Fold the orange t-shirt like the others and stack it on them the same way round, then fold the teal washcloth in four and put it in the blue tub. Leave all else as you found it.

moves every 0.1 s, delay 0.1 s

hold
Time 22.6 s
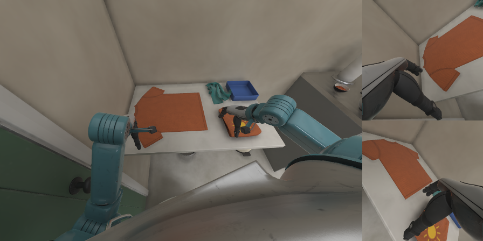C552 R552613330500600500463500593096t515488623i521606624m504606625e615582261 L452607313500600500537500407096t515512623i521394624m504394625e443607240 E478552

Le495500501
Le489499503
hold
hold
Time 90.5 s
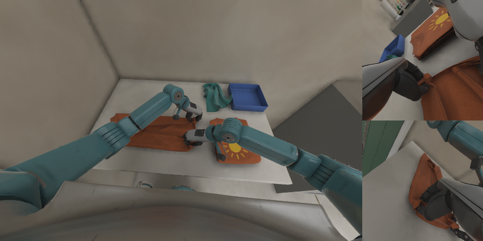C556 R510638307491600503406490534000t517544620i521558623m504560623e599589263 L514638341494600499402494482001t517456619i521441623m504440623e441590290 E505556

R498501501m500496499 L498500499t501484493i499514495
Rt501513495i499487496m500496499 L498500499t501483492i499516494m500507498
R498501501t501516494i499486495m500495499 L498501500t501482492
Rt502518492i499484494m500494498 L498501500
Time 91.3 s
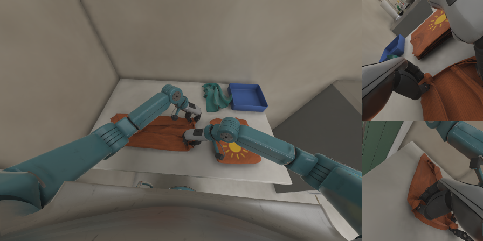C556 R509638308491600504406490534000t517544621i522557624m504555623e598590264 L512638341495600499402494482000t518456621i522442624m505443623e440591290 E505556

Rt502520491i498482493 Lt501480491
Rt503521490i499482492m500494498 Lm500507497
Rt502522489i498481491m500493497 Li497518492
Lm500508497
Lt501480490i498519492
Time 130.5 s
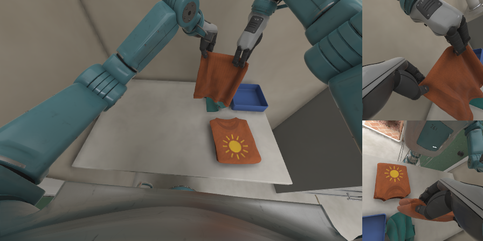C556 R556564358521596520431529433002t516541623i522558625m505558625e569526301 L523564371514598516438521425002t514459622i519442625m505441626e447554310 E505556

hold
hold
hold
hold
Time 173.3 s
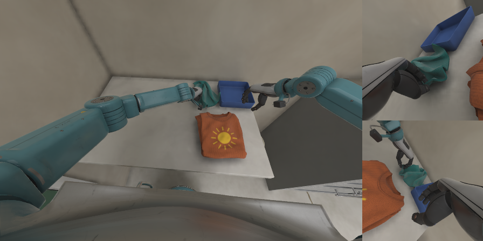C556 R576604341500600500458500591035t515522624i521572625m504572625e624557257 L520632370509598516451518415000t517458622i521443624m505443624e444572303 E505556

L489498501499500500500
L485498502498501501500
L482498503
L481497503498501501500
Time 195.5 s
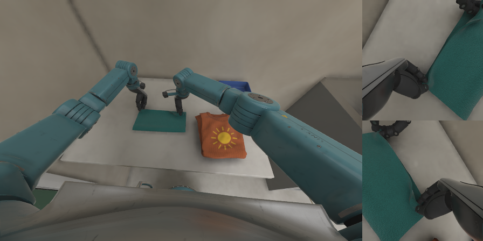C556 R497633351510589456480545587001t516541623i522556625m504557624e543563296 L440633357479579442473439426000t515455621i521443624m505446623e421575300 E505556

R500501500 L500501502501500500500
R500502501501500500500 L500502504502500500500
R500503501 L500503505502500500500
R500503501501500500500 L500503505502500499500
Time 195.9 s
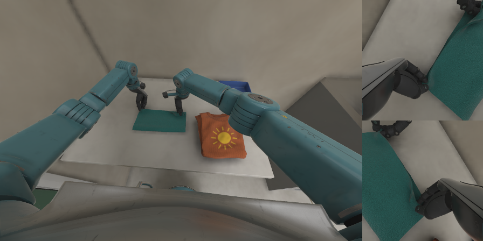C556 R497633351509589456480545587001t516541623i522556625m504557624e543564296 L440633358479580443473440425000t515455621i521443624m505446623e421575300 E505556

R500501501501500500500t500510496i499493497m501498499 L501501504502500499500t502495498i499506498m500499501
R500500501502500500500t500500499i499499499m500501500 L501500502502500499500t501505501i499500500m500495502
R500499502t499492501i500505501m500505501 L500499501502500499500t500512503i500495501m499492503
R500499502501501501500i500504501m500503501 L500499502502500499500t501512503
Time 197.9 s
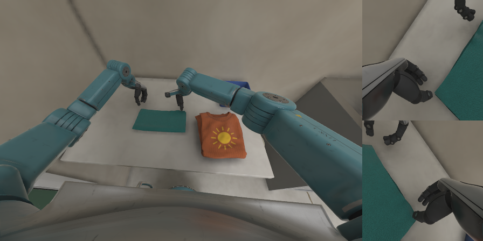C556 R498627360505598480479520596027t515526625i521568626m504568626e556563298 L441628368489595471467469411027t515474625i521432625m504432625e411579294 E505556

R501484501504500501500 L500482501507500497500
R500486500504500501500 L500484501505500498500
R500492500 L499490500
R500497500 L500497500501500499500
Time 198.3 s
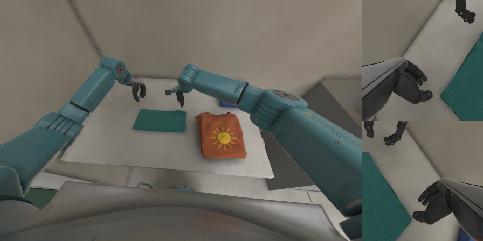C556 R498621360503599486479514597027t515526625i521568626m504568626e559562298 L441621369492598480467478408027t515474625i521432625m504432625e408579292 E505556

hold
L500501500
hold
hold
R507497498500498501500t500495500i500504500m500504500 L504499497500503500500t500505500i500495500m500495500
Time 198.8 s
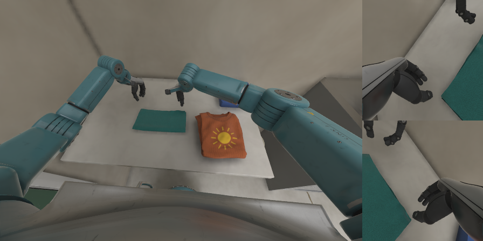C556 R498620360503599487479514597027t515526625i521568626m504568626e560562298 L441620369493598481467480408027t515474625i521432625m504432625e407579291 E505556

R514493495501495501500t500490500i500510500m500510500 L509497494500506500500t500509500i500491500m500491500
R520491493502493501500t500489500i500511500m500510500e530495499 L512496492500508500500
R522490493502493501500 L513496492501509499500i500496500
R524489492502492501500 L514497491501510499500
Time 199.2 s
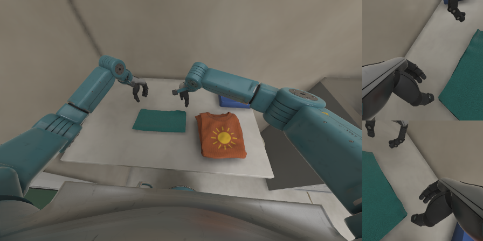C556 R505617358503599489471511595048t515516625i521579626m504578626e571561298 L445619366492598482457480412044t515482625i521423625m504423626e407580291 E505556

R525488490502491501500 L516497490501511499500
R527488489502490501500 L518496489501512499500
R527489488502489501500 L519497489501513499500
R527489487502489502500 L520498488501514499500
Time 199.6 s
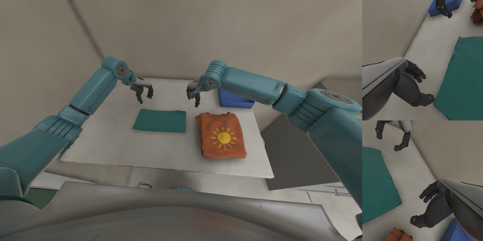C556 R515613354503600493459507591050t515514625i521580626m504579626e582560295 L452618362490598485444482419045t515483624i521423625m504423626e407581290 E505556

R527490487502489502500 L521498488500515499500
R527491486503488501500 L523498488501515499500
R526493486503488501500 L523499488501515499500
R524494485502488502500 L524500487501516499500
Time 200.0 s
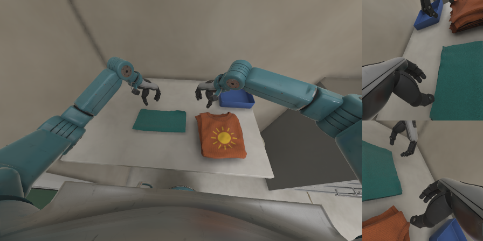C556 R526608348501600498444502583050t515514625i521580626m504579626e597558288 L461617357489599489427484433045t515483625i521423625m504423626e409582290 E505556

R522495485502488502500e526493482 L524500488501516499500
R521497486502487502500 L525500488501516499500
R519498486502486502500 L524500489500516499500
R517498486501487502500 L525502489500516499500
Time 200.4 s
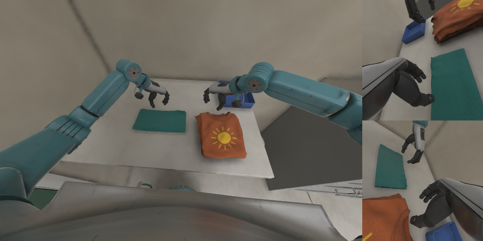C556 R536606342499600502429498571050t515514625i521580626m504579626e608556280 L471617352488599493413486452045t515483625i521423625m504423626e412583291 E505556

R515498487501488502500 L525504490500515499500
R513499488501489502500 L525505490500515500500
R511499488501490502500 L524506490500515500500
R509500490501491501500 L523507491500514499500
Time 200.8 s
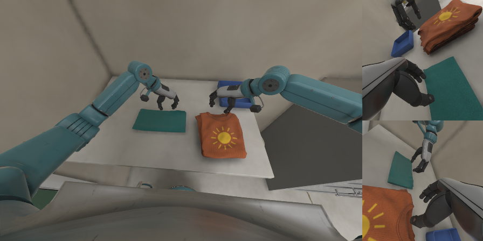C556 R542606337495600503418494557050t515514625i521580626m504579626e615555273 L482619348487599496405487473045t515483625i521423625m504423626e418583294 E505556

R507500492501492501500 L522508492500513499500
R504500495 L520508492500512500500
L519508493500512500500
L518508494500511499500
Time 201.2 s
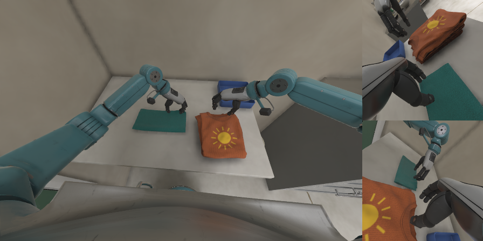C556 R544605334493600504413492549050t515514625i521580626m504579626e618555270 L491622344487599499401487492045t515483625i521423625m504423626e424583295 E505556

L517508494500510499500
L515507495500508500500
L512505496500507500500
L507503498
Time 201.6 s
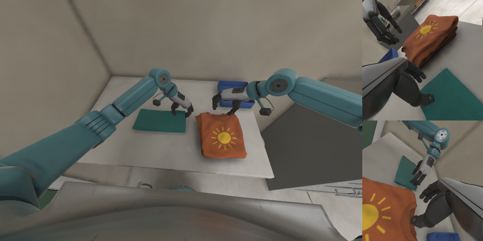C556 R544606334494600504413492550050t515514625i521580626m504579626e618555270 L498625342488599500401488506045t515483624i521423625m504423626e430583296 E505556

L503501499
hold
hold
L500505500
L501511500
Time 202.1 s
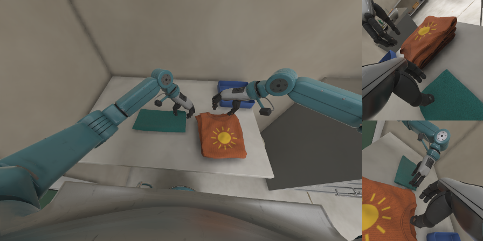C556 R544605334494600504413492550050t515514625i521580626m504579626e618555270 L499626342488599501401488508045t515483625i521423625m504423626e432583297 E505556

L502516500
L502517500
L501516500
L500513499
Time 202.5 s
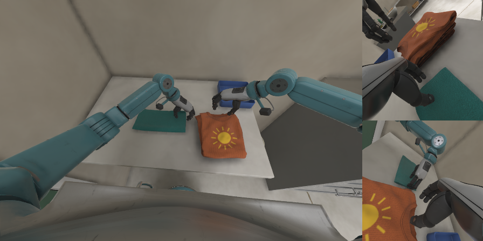C556 R544606334494600504413492550050t515514625i521580626m504579626e618555270 L500632342488599501401488508045t515483625i521423625m504423626e433585295 E505556

L500508500
L500505500
L500503500
L500503500
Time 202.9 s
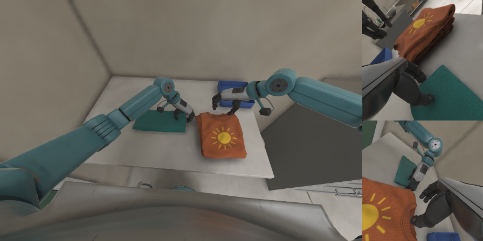C556 R544605334494600504413492550050t515514625i521580626m504579626e618555270 L500636342488599501401488508045t515483625i521423625m504423626e434586294 E505556

L500503500
L500503500
L500502500
hold
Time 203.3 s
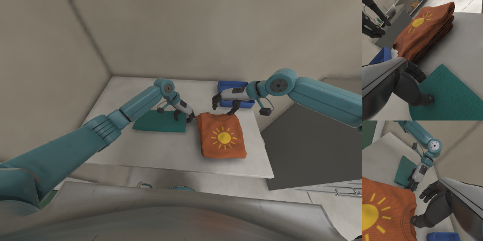C556 R544606334494600504413492550050t515514625i521580626m504579626e618555270 L500637342488599501401488508045t515483624i521424625m504423625e434586294 E505556

Lt501500500
hold
Lt501498500
L499502500500501501500t500494500i500503500m500502500
L499502500501501502500t501490498i500505499m500503499
Lt501485497i500509499m500505499
L498502500500500502500t501482496i499512498m500506499
L498501500m500506499
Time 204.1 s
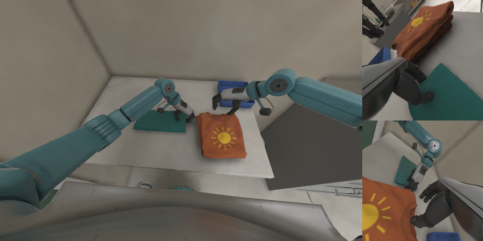C556 R544606334494600504413492550050t515514625i521580626m504579626e618555270 L500637342487599502401487509033t516475623i521428625m504426625e434586295 E505556

L498500500500500502500t501489497i500508498m500506499
Lt500494499m500505500
L499500501500499502500i500504500
L499500501500499502500m500503500
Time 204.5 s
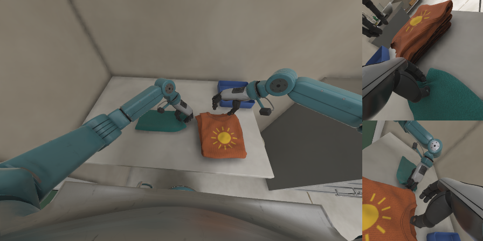C556 R544605334494600504413492550050t515514625i521580626m504579626e618555270 L499637341484599501402484509012t516462621i521437623m504433624e435585295 E505556

L499501500500500502500t500497500i500504500m500503500
L499501500501501502500
L499501500501500503500t500495499i500505499m500503499
L499501500500500503500
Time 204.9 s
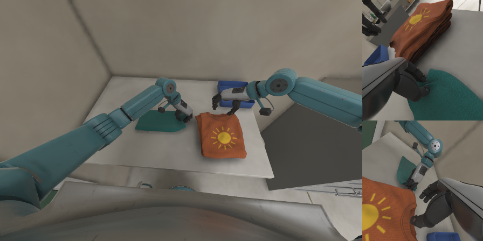C556 R544605334494600504413492550050t515514625i521580626m504579626e618555270 L499637342481598502402481508009t516462622i521438624m504436624e435585295 E505556

L499501500500500503500t500497499i500504499
Lt500498500i500503500m500502500
Lt500499500i500502500m500501500
Lt500500501
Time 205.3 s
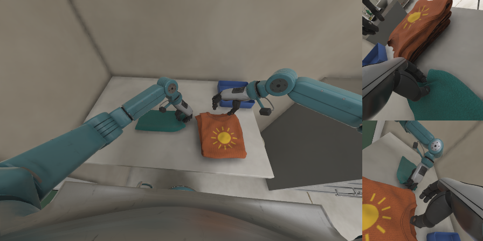C556 R544606334494600504413492550050t515514625i521580626m504579626e618555270 L498637342478597502403478508009t516462622i521439624m504437624e436584296 E505556

Lt500501501i500501500m500501501
hold
L499501500500500502500t500496499i500504499m500503500
L499501501500500503500t500494498i500505499m500503499
L499501501500500504500t500490496i500508497m500505498
L499501500500500505500t501487495i499510497m500505498
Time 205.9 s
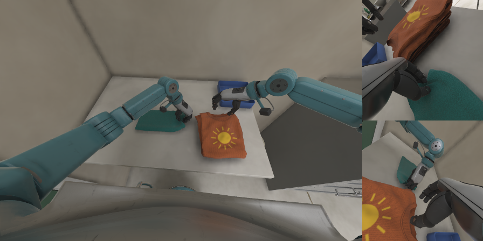C556 R544606334494600504413492550050t515514625i521580626m504579626e618555270 L498637342475597502403475508008t516462623i521440625m504438625e437584296 E505556

L499501500500500504500t502481492i499513495m500507497
L500501500500500503500t502481492i499513495
Li500513495
hold
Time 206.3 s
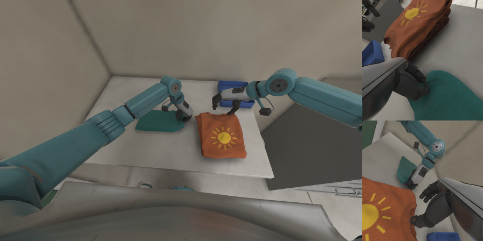C556 R544605334494600504413492550050t515514625i521580626m504579626e618555270 L498637342470595502405470508005t516461622i520441624m504441624e438583297 E505556

Lt502482493
Lt502481492i499514495m501506498
Lt502480492
hold
Lt502479491i499515494
Lm500506497
hold
hold
Lm500506498
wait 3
Lm500506497
hold
hold
L498498500500500498500
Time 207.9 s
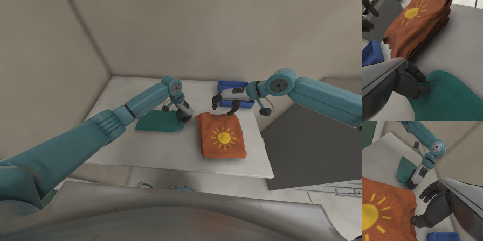C556 R544605334494600504413492550050t515514625i521580626m504579626e618555270 L498637342470595502405469508004t516461623i521441625m504442624e439583297 E505556

L497495500500500497500
L496491500500500496500
L497489500500500495500
L497488500500500494500
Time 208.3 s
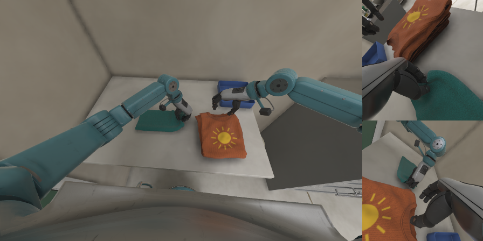C556 R544605334494600504413492550050t515514625i521580626m504579626e618555270 L497634342474597502404474508003t516460623i521442624m504442624e436583297 E505556

L496489501499500494500
L497490501499500495500
L498492500500500497500
L499496500500500498500
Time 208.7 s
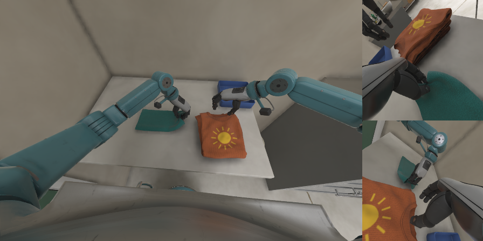C556 R544605334494600504413492550050t515514625i521580626m504579626e618555270 L496630342482598502402482508003t516460623i521442625m504442624e432583296 E505556

hold
hold
L500500500
L500499500
L498495500500500498500
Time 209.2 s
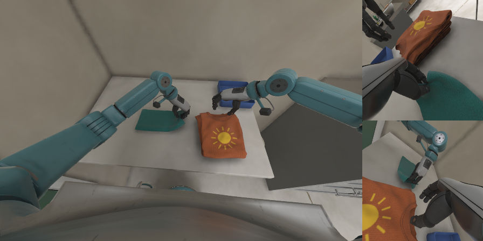C556 R544605334494600504413492550050t515514625i521580626m504579626e618555270 L495629342483599502402483508003t516460623i521442625m504442624e431584296 E505556

L495491500500500496500
L492489500499500494500
L491488500499500493500
L490487500499500493500e484498498
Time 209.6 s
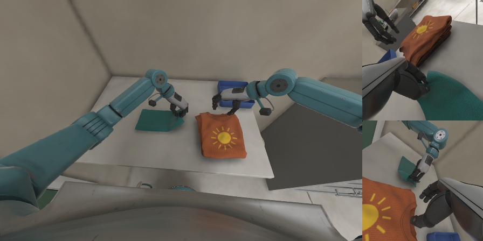C556 R544605334494600504413492550050t515514625i521580626m504579626e618555270 L493625342489599501401489508003t516460623i521441625m504442624e428584296 E505556

L489487501499500492500
L487488502499500491500
L485490501499500491500
L482491501499500491500
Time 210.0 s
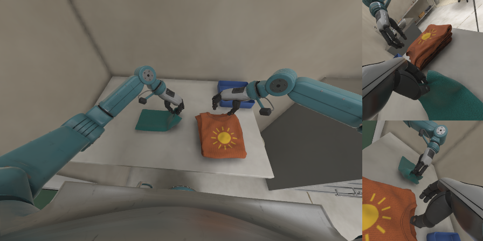C556 R544606334494600504413492550050t515514625i521580626m504579626e618555270 L488619342503600500400503508003t516459622i521441625m504442624e420584293 E505556

L480493501499500490500
L477494502499500489500
L475495502499500489500i499516494m501507497
L473496502499500490500
